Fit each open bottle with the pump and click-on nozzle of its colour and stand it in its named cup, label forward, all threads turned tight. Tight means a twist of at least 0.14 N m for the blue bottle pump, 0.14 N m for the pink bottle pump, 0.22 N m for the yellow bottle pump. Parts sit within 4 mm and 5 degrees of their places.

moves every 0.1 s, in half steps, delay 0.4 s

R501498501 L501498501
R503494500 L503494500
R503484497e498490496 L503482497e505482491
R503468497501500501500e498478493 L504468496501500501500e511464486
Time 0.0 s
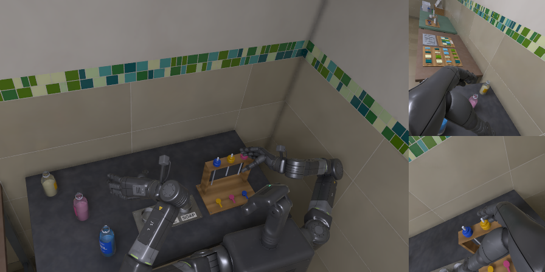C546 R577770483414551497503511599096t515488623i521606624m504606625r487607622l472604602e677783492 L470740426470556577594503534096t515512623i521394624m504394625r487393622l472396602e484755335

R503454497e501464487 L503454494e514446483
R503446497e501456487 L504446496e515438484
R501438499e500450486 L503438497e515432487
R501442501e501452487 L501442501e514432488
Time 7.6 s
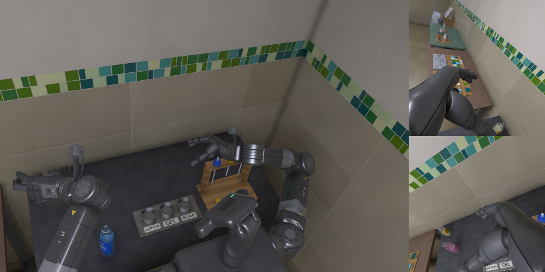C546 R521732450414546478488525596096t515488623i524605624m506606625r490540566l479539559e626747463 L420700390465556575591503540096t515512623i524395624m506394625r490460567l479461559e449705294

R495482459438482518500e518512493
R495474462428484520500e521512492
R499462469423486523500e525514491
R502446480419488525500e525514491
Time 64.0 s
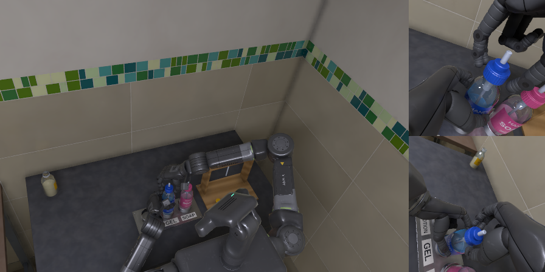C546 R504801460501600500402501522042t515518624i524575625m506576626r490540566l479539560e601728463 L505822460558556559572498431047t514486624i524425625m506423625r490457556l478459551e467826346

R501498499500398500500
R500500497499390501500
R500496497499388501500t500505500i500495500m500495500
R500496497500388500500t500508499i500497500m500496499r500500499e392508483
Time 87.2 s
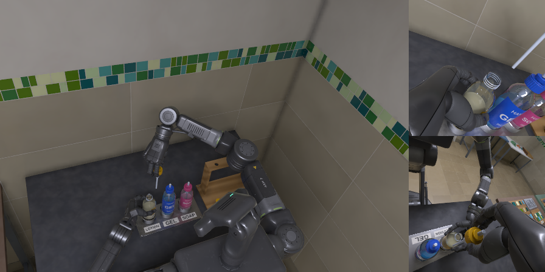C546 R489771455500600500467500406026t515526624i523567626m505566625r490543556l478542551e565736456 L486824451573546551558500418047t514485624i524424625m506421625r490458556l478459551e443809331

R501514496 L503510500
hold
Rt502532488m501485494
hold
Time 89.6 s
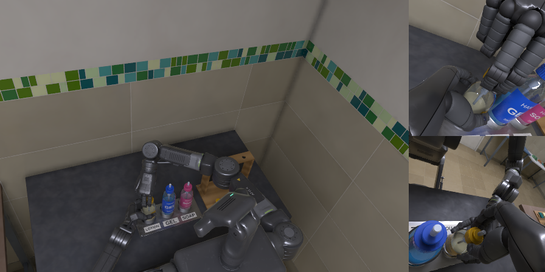C546 R485811450503600499481499402026t514525624i523567625m507566625r490543556l478542551e556757452 L486829451573546551558500418047t515485624i524424625m506422625r490457556l478458551e444810331

R501502499501598501500
R503502500501584501500e528410502
R503502500499570501500
R503502500499564501500t505533488
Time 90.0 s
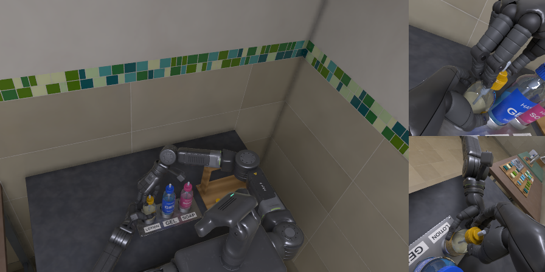C546 R485811450502600498417500444026t514525624i524566625m507566625r490543556l478542551e579752463 L486829451573546551558500418047t515484624i524424625m506421625r490457556l478458551e444810331

R503502500500560500500
R504502498500560500500e475434477
R503502497500558497500e486484492
R503502500500558500500e499524507
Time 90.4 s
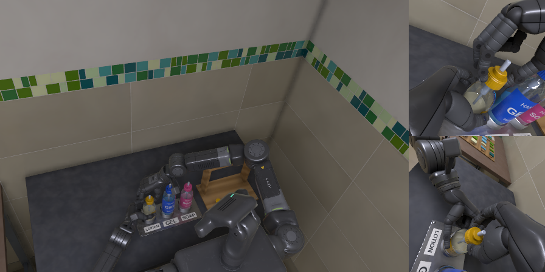C546 R485811450500600497401499486026t514525624i525566625m507566625r490543556l478542551e583740463 L486829451573546551558500418047t515484624i524424625m506421625r490457556l478458551e444810331

R503502500500568500500t506533488e493546510
R503502500500590500500
R501502499501606499500
R500502500503614500500
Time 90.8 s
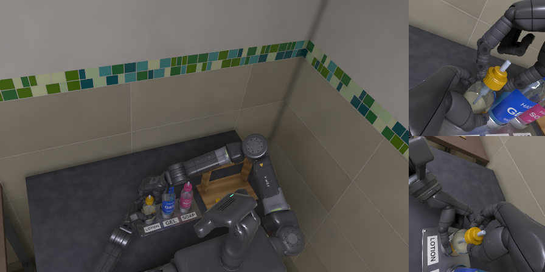C546 R485811450499600497404500528026t514525624i524566625m507566625r490543556l478542551e579730460 L486829451573546551558500418047t515484624i524424625m506421625r490457556l478458551e444810331

R500502500503614500500
R500502500501614501500e417550468
R500500500500614500500e427594472
R503502500500614500500e430616466
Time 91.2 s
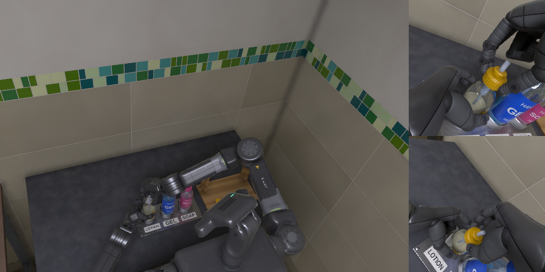C546 R485812451498600498440500580026t515525624i524566625m507566625r490543556l478542551e571735459 L486829451573546551558500418047t515484624i524424625m506422625r490457556l478458551e444810331

R504502501501592499500t503518495i498491497m499492497 L503500500500500500500
R504502498501552499500t501500500i501500500m500499500 L504498498
Rt500499500i500501500m500501500
R503500500500504500500t500499500i500502500m500502500
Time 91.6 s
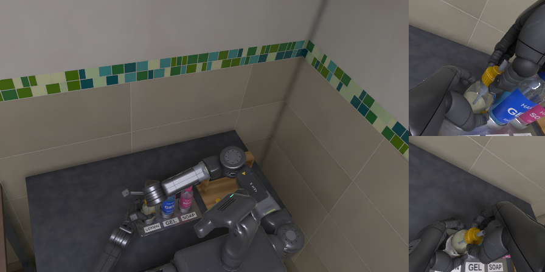C546 R485812451497600500509501600026t515525624i524565625m507566625r490543556l478542551e557749453 L486829451573546551558499418046t515484624i524424625m506421625r490457556l478458551e444810331

Rt500499500i500503500m500503500
Rt501498500i500503500m500503500
R503498500500478500500t501495499i500507500m500507500r500499502l500499501
R503498500500438500500t501495499r500496503l501497503e543508530
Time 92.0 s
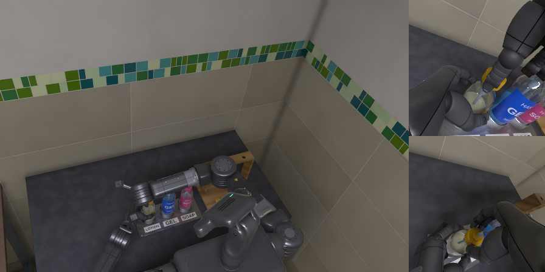C546 R486812450498600501532500595030t514522624i525567625m507567625r490543556l478542551e553753450 L486829451573546551558499418046t514484624i524424625m506421625r490457556l478458551e444810331

R504498501500404500500t500497500i499505500r500499505l500499504
R503498500500392500500t500500501r500499504l500499503
R503496500500388500500r500502505l500501504
R501496499499386501500r500499505l501499504
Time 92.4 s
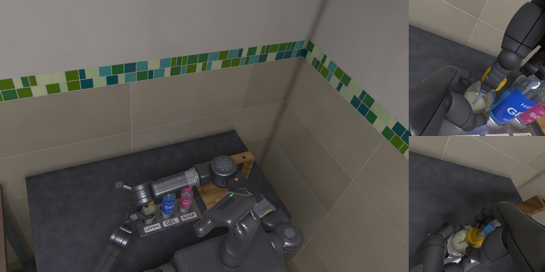C546 R485812451498600500516500599041t515518624i525573625m507574625r490542557l478540552e556753452 L486829451573545551558499418046t514484624i524424625m506421625r490457556l478458551e444810331

R501496499499386501500t500501500r500499505l501499504e591492535
R503496500499388501500
R503498500500394500500
R503496500499404501500e543494510
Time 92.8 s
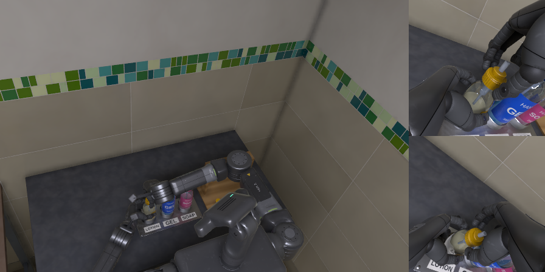C546 R485812451499600499446500584043t515517625i524575625m507575625r490541563l478540557e573753461 L486829451573546551558499418046t514484624i524424625m506421625r490457556l478458551e444810331

R501496499499412501500
R500496500500418503500
R500498500500418503500
R501496501500418503500
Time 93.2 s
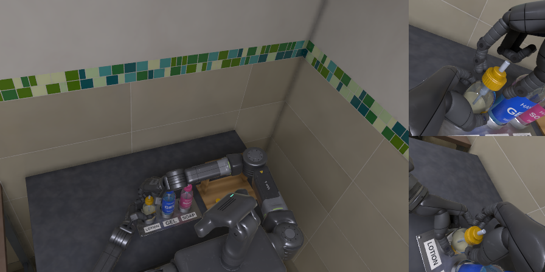C546 R486812450501600499404501529042t515518625i524575625m507575625r490540566l479539559e585752465 L486829451573546551558499418046t514484624i524424625m506421625r490457556l478458551e444810331

R503498500500412500500e469572487
R503498497500402500500
R503500497500394500500
R501496499501388501500t500502499i500499500m499499500
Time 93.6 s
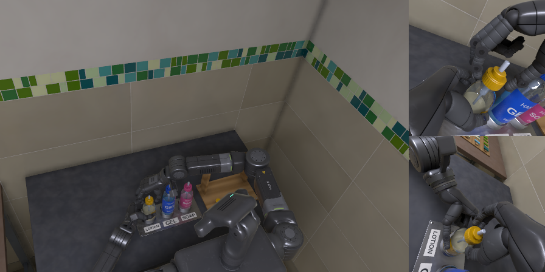C546 R485812451500600499402500482042t515518625i524575625m507575625r490540566l479539559e586754465 L486829451573546551558499418046t514484624i524424625m506421625r490457556l478458551e444810331

R503496497500386503500t500505499i500496500m499496500
R503496497500390503500t500505500e387470447 L501498499
R503496497501420501500t500500501i500501500m500500501
Rt501510499i500496500m500496499r500500498l500500499
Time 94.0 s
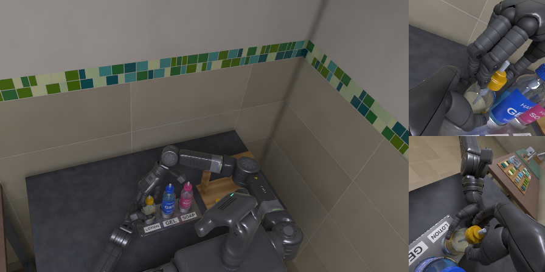C546 R486812451501600499439500420042t515518624i524575625m507575625r490540566l479539559e573765460 L486829451573546551558499418046t514484624i524424625m506421625r490457556l478458551e444810331

R504498501t500501500i500501500m501500500r499500500l500501500
Rt501512497i499493499m500494498r500500498l500501499
R504498501500500500500t501519494i499491498m500491497r500500497l501500498
Rt503530489i498485496m499485495l501500497
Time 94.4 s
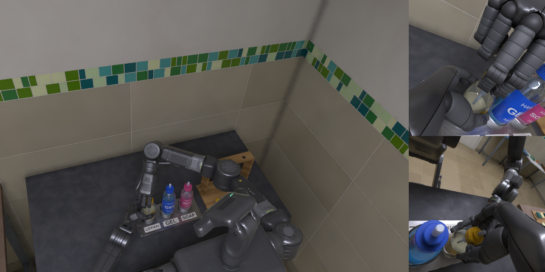C546 R485811450500600499488499401036t515522625i524573625m506572625r490540566l479539559e558761453 L486829451573545551558499418046t514484624i524424625m506421625r490457556l478458551e444810331

Ri499485496r500500497
Rt503529489i498484496m499484495r500500497l501500498
Rl500500498
Rr500500497l500500498
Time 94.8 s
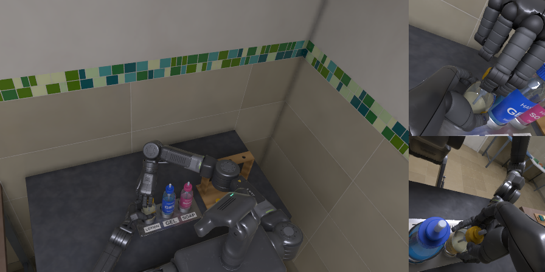C546 R486812451500600499489499401027t515527623i523570625m506570624r490540564l479539558e557761452 L486829451573546551558499418046t514484624i524425625m506421625r490457556l478458551e444810331

Rt503530488l500500498
Rr500501497l500501498
hold
hold
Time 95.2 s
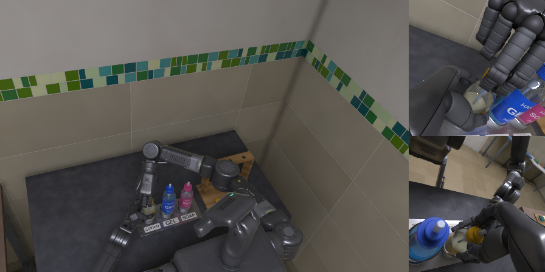C546 R486811451500600499489499401026t515528624i523569625m505568625r490540560l479539554e557761452 L486829451573545551558499418046t514484624i524425625m506421625r490457556l478458551e444810331

R503498500r499501499l500501499
hold
hold
R503498500501540501500t503533486i498482494m500483492r500501499l500501499
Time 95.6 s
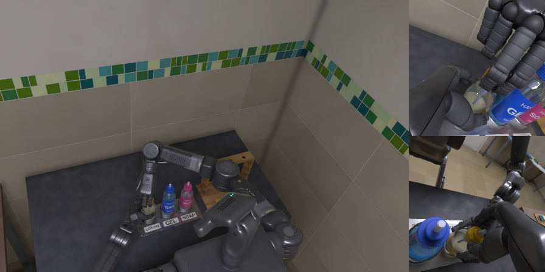C546 R486811451500600499489499401026t515528624i523569625m505568625r490541558l479540553e557761452 L486829451573545551558499418046t514484624i524425625m506421625r490457556l478458551e444810331

R503500500503582500500t504536484i498481494m500482492e593510550
R507500501500610500500m500481492r500502499
R506498500500614500500e610490547
R503498500499608501500
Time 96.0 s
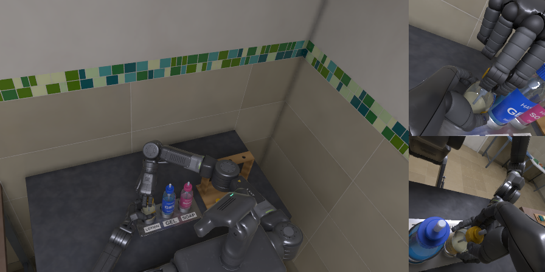C546 R485811451500600500482500402026t515528623i523569625m505568625r490541557l478541552e559761453 L486829451573545551558499418046t515484624i524424625m506421625r490457556l478458551e444810331

R501498499501600501500e570450525
R501498499501592501500
R503498500501586501500
R503500500499582501500
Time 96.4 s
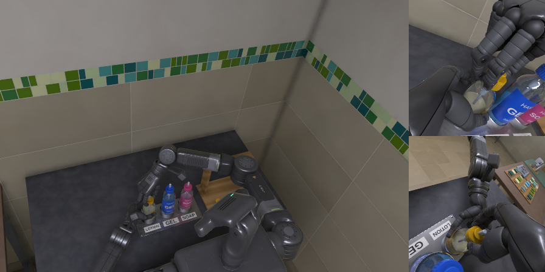C546 R486812451501600500428501431025t515528624i523568625m505568624r490543556l478542551e575762461 L486829451573546551558499418046t515484624i524424625m506421625r490457556l478458551e444810331

R503500500500582500500e500484500
R503500500500584500500e493518499
R501500501500588500500
R501500501500598500500
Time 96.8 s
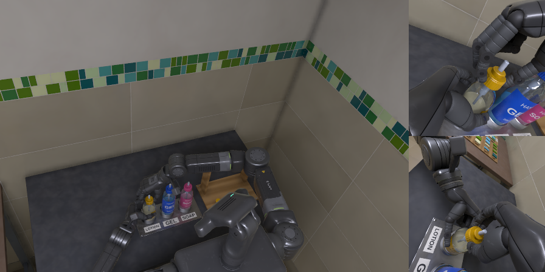C546 R486812451500600500401500483025t516528624i523568625m505568624r490543556l478542551e585752465 L486829451573545551558499418046t515484624i524424625m506421625r490457556l478458551e444810331

R500498503501608499500
R500498503501614499500
R501498501501616499500e410508467
R501498501501616499500
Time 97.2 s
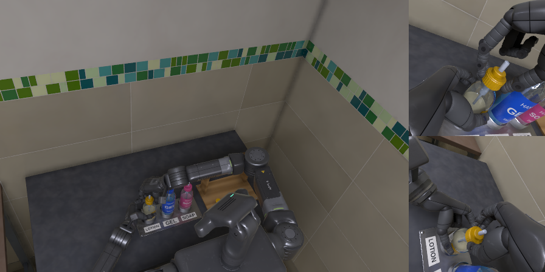C546 R486812450500600499411501545025t516528624i523568625m505568624r490543556l478542551e583752464 L486829451573546551558499418046t515484624i524424625m506421625r490457556l478458551e444810331

R501498501501614499500e407512453
R503500500501616499500
R504500501501606499500t502527490i499487496m501487495
R506498500501568499500t500508498i500496499m500496499
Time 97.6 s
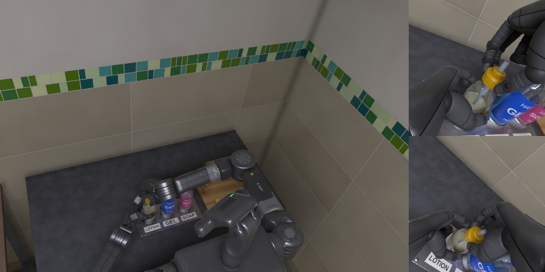C546 R486812450500600499457501590025t515527624i523568625m505568624r490543556l478542551e572754461 L486829451573546551558499418046t515484624i524424625m506421625r490457556l478458551e444810331

Rt500499500i500501500m500501500
R504498501499506499500t501499500i499502500m499501500
Rt501499500i499503500m499502500
Ri500503500m500502500
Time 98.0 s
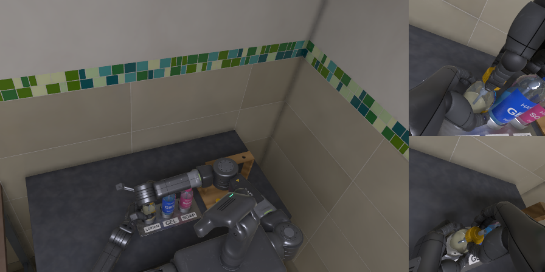C546 R485812451499600500526500597026t515527624i524568625m506568625r490543556l478542551e555758452 L486829451573546551558499418046t516484624i524424625m506421625r490457556l478458551e444810331

R501500499500490500500t501497500i500505500m500505500
R503500500500454500500t501493500i500505500m501506500r500499502l500500503e530484523
R503498500500416500500i500503500m501504500r500498506l501498505
R506498500500394500500t500496500r500498504l501497506
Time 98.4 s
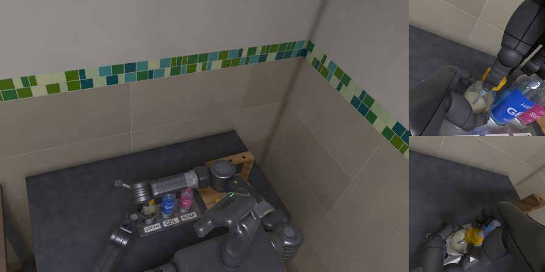C546 R486812451500600499532501595032t515523624i523570625m505570625r490543556l478542551e553759450 L486829451573546551558499418046t515484624i524424625m506422625r490457556l478458551e444810331

R504498498499388501500t499500500r500498506l500499503e589476549
R503498500499388501500r500499505l500500502
R501498499499386501500l500500502
R501498499499388501500e581498528
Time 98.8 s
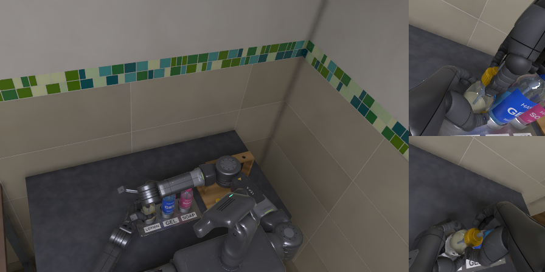C546 R486812451501600500488501599043t516517624i523575625m506575625r490541560l478540555e562756456 L486829451573546551558499418046t515484624i524424625m506422625r490457556l478458551e444810331

R503498497499390501500r500500501
R503496500499400501500l501500501e556484514
R503498500497410503500e531484508
R501496501497416503500
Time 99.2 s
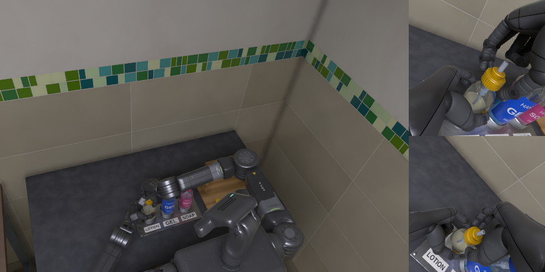C546 R486812451501600500430501571042t515518624i523575625m506575625r490540565l478540558e574753462 L486829451573545551558499418046t515484624i524424625m506422625r490457556l478458551e444810331

R500498500499420501500l500499501
R500496500500418503500
R500498500500414503500e480564492
R501500499499408501500e463576484
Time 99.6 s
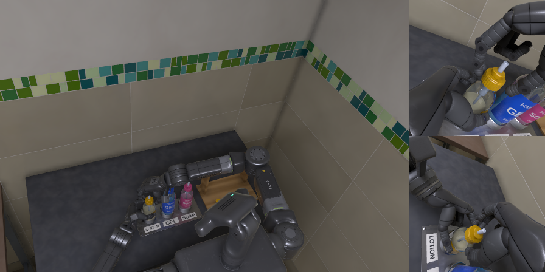C546 R486812451501600500401501514042t515518624i523575625m506575625r490540566l479540559e585751465 L486829451573545551558499418046t515484624i524424625m506422625r490457556l478458551e444810331

R501500499500402500500
R503500500500394500500
R501496499501388501500t500504500i500497500m500496500 Lt501464490
R503498497500386500500t500505500i500496500e384480450
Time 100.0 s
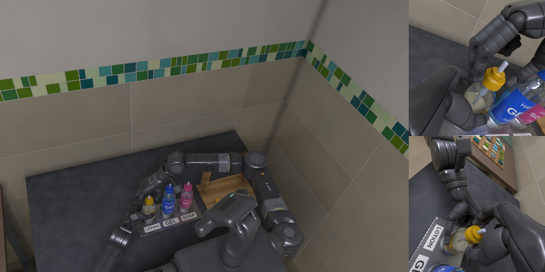C546 R486812451500600500408500461042t515518624i523575625m506575625r490540566l478539560e585757464 L486829451573546551558499418046t515484624i524424625m506422625r490457556l478458551e444810331

R503496497500402500500m500496500
R503496500501440501500i500499500m500499500
Rt501514497i500494499m500494498r500500498l500501498
Rt501500500i500501500m501500500r500500501l501500500
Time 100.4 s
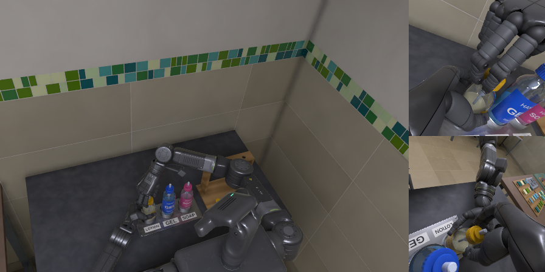C546 R486812451500600499455499411039t515519624i523574625m506573625r490540566l478539560e571765459 L486829451573546551558499418046t514484624i524424625m506421625r490457556l478458551e444810331

Rt501511498i500495500m500494499r500500499l501500499
Rt502524492i499488497m500487496r500501498l500500498
Rt504537484i498480494m499480492r500500497l501500497
Rr500500497
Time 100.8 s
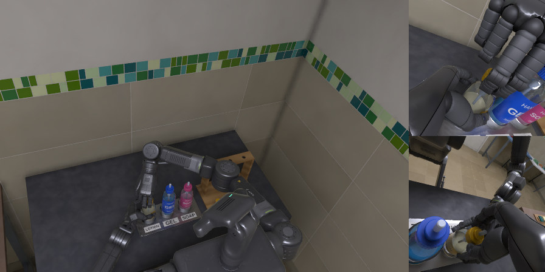C546 R486812451500600499489499401029t515526624i523570625m506570625r490540565l478539559e557762452 L486829451573546551558499418046t514484624i524424625m506421625r490457556l478458551e444810331

R501498499500516500500t503536484i497481494m499479491r500500497l501501498e512492511
R503498500500554500500m499478491l500500498
R504500501501590499500r500500497l500500498
R506500503500610500500r500500497l500500498 Lt503465490
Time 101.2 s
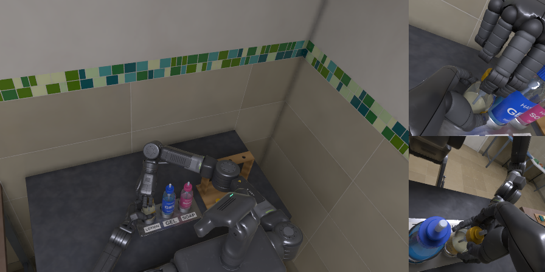C546 R486812451500600500489500401026t516528623i524568625m506570625r490540563l479539557e557762452 L486829451573545551558499418046t514484624i524424625m506421625r490457556l478458551e444810331

R503500500500610500500e600490540
R500498500500606503500i498481494r500501497l500501498e586464532
R500498500501598501500
R501498501501590501500e540438513
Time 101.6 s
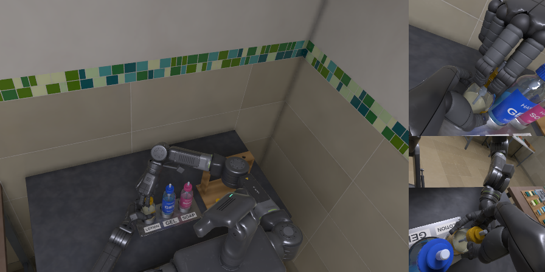C546 R486812451501600500444501417025t516528623i523568625m505569625r490540560l479539554e572762460 L486829451573546551558499418046t514484624i524424625m506421625r490457556l478458551e444810331

R501498501501582501500r499501499l500501499
R503500503501578501500e510448501
R503500500500578500500e500496500
R503500500500584500500m501480492r500502499l500501499e493524499
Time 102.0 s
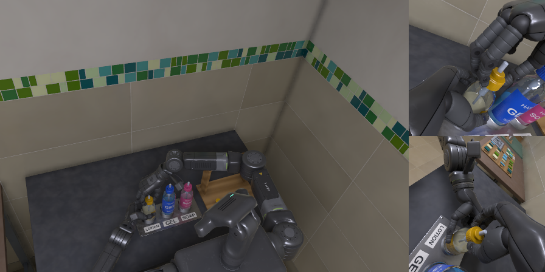C546 R486812450501600500408501461025t516528623i524568625m505569625r490541557l479540552e583757464 L486829451573546551558499418046t514484624i524424625m506421625r490457556l478458551e444810331

R501500501500592500500
R502498504501602499500
R502500504501610499500
R501500501501614499500e422506475
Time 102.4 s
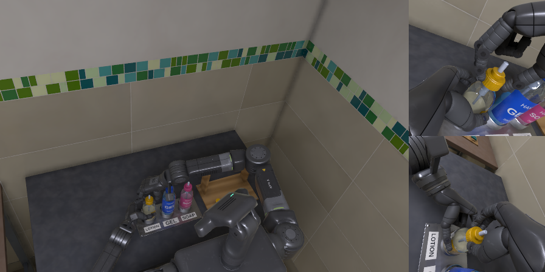C546 R486812450500600499402501519025t516528624i524568625m505569625r490542556l478541551e585750465 L486829451573546551558499418046t514484624i524424625m506421625r490457556l478458551e444810331

R501500501503614500500
R503500503501612499500
R503500503501614499500e410518453
R506500503501616499500t508538483m498479491
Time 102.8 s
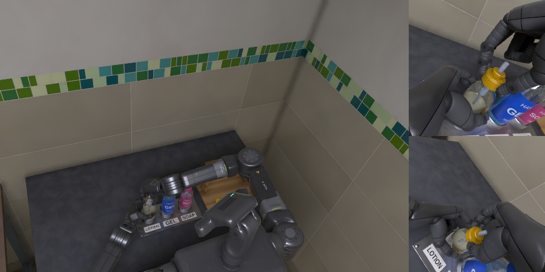C546 R486812450500600499430501571026t516527624i524567625m507569625r490543556l478542551e579752463 L486829451573546551558499418046t515484624i524424626m506421625r490457556l478458551e444810331

R506498500501600499500
R507500498500562497500t516538484i497486495
Rt519537484m498478490
Rt521538484 Lt505465490i497519495m499520494
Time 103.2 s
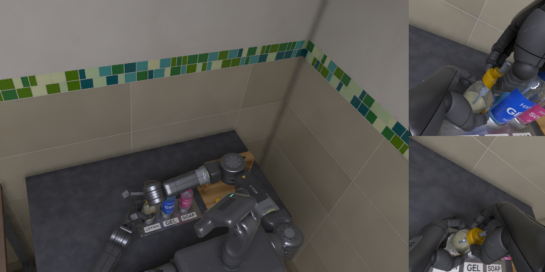C546 R485812451499600500505500600024t506528623i524564624m508569625r490543556l478542551e558755454 L487829451573546551557499418045t514483624i525424626m506421625r490457556l478458551e444810331

Rt522538483
Rt520533487i497489496m497480492 Lt506467491
Rt508515497i499495499m498492497 Lt506469492i497518496m499518495
Rt499500500i500500499m500501500 Lt506470493i497517496
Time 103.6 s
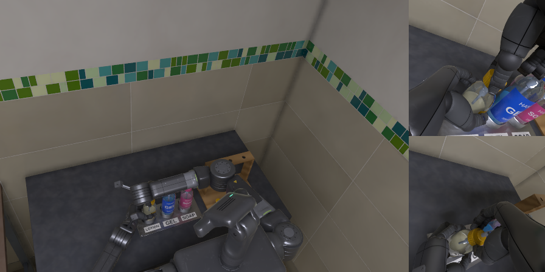C546 R485812451500600500531500595023t503528622i524563624m508569625r490543556l478542551e553758450 L487829451573545550557499418045t513483624i525425626m507421625r490457556l478458551e444810331

Rt499499500i500501500 Lt505471493i497516496m499517496
Rt500499499i500502500m501502500 Lm499516496
Rt500499499i500502500m501503500 Lt504471493
Rt500497499i500504500m500505500 Lt503472494i498515497
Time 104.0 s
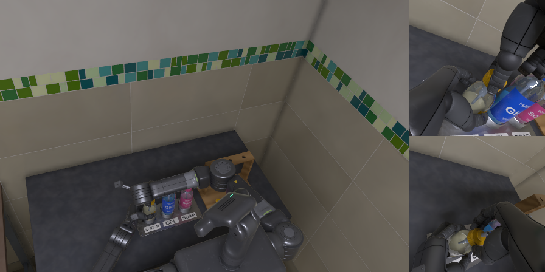C546 R485812451500600500531500595025t503526623i524564624m507570625r490543556l478542551e553758450 L487829451573546550557500418045t514483624i525425626m507422625r490457556l478458551e444810331

Rt506494501i499508501r500499502l500499501 L501498499
Rt509495502i499507501m498502500r500498506l501498505 Li498514497
Rt509498502i499504501m499499500r500498504l500498504
R501498499499498501500t506499501i500502500m499500500r500498507l501498506 Lt502476495i498512497m500512497
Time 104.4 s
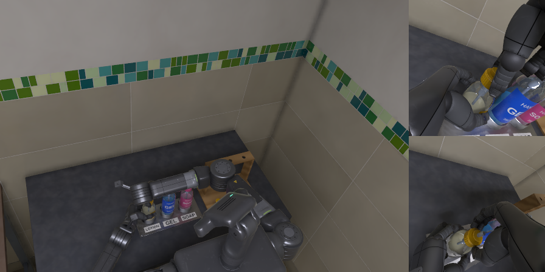C546 R486812451500600500532500595031t504523622i525566624m508572625r490543556l478542551e553758450 L486829451573546551558500418045t515484624i524426625m506422625r490457556l478458551e444810331

R501498499499468501500e519486515 Lt501490499i499505499m500505499
R500498497500430500500r500499505l501499504 Lt500501500i501500500m500499500
R501498499500402500500t501500500i500501500r500500502 Lt500501500i500499500
R504498498499392501500e580502546 Lt500501500i500498500m500499500
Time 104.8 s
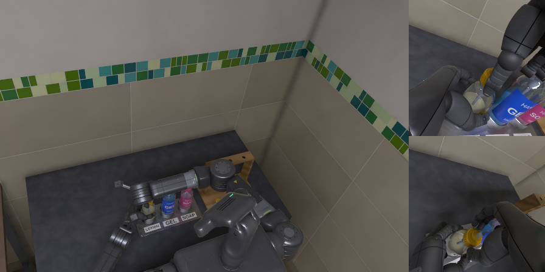C546 R486812451500600500532500595040t513519624i524574625m507574625r490541561l478540555e553758450 L486829451573546551558500418045t515484624i524426625m506422625r490457556l478458551e444810331

R504496498499392501500 Lt500501500i500498500m500498500
R504498498499390501500 Lt500504500i500495500m500496500
R501498499499392501500 Li500495500m500495500r500502504l500500503
R501498501500394503500e574498524 Lt500501500m500497500r500501504l501502505
